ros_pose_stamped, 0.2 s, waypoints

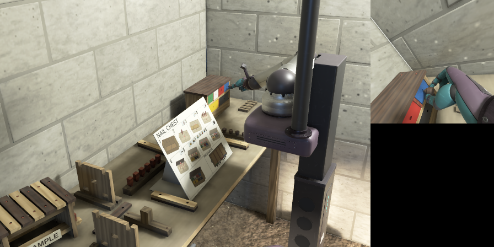R 545 -569 145, 87 2 -50, 2 -100 0, 8, tips 15 30 124, 15 62 125, 7 45 63, -10 43 56, -22 41 51. Base. Camera -397 1360 930, 50 -75 -43, -84 -54 -3
pose: {position: {x: 0.5446, y: -0.5692, z: 0.1449}, orientation: {x: -0.866, y: -0.010, z: -0.501, w: 0.007}}
gripper: {position: 0.0077}
thumb: {thumb_x: 0.0153, thumb_y: 0.0304, thumb_z: 0.1239}
index: {index_x: 0.0153, index_y: 0.0616, index_z: 0.1253}
middle: {middle_x: 0.0065, middle_y: 0.0446, middle_z: 0.0627}
ring: {ring_x: -0.0100, ring_y: 0.0432, ring_z: 0.0558}
little: {little_x: -0.0217, little_y: 0.0413, little_z: 0.0510}
base: {forward: 0.0000, left: 0.0000, turn_left: 0.000}

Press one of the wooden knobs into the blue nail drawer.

pose: {position: {x: 0.5545, y: -0.5703, z: 0.1425}, orientation: {x: -0.866, y: -0.015, z: -0.499, w: 0.006}}
gripper: {position: 0.0000}
thumb: {thumb_x: 0.0169, thumb_y: 0.0467, thumb_z: 0.1185}
index: {index_x: 0.0178, index_y: 0.0454, index_z: 0.1199}
middle: {middle_x: 0.0065, middle_y: 0.0446, middle_z: 0.0626}
ring: {ring_x: -0.0101, ring_y: 0.0435, ring_z: 0.0556}
little: {little_x: -0.0213, little_y: 0.0413, little_z: 0.0510}
base: {forward: 0.0001, left: 0.0002, turn_left: 0.000}
